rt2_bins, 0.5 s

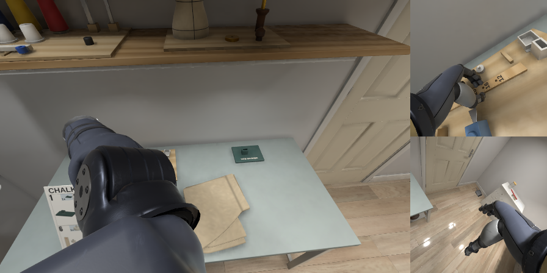R 493 -361 1432, 0 0 -100, 100 0 0, 96, tips 15 -12 123, 21 106 124, 4 106 125, -13 107 122, -28 104 102. L 69 762 774, 9 -5 -99, -41 -91 1, 18, tips 15 -32 123, 24 -65 125, 6 -65 124, -10 -40 64, -21 -39 57. Base. Head 57 45. Camera 94 69 1561, 38 60 -70, 84 -54 0

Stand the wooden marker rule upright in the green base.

0 128 128 128 128 128 128 0 128 128 128 128 128 128 128 128 128 128 128 128 128 128 128 131 129 143 130 125 126 246 129 128 128 128 129 128 128 129 128 128 128 125 128 128 126 128 128 128 128 128
